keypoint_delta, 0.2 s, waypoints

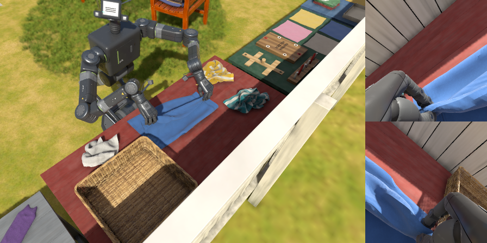R -148 1049 822, 0 100 0, 72 -1 -69, 1, tips 15 33 124, 21 49 125, 8 50 126, -13 48 122, -28 49 109. L 150 1097 1035, 0 100 0, -72 0 69, 1, tips 16 -34 125, 22 -50 126, 8 -51 126, -13 -48 122, -28 -49 109. Base. Camera 1951, 1 79 61, 100 -2 0

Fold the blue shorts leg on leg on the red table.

R487523512502501498495501504t505537481i497479490m497489494r500499499l500501500 L495511506502500497496500503t504461480i497520490m497512493r500500500l500500500 B500500500
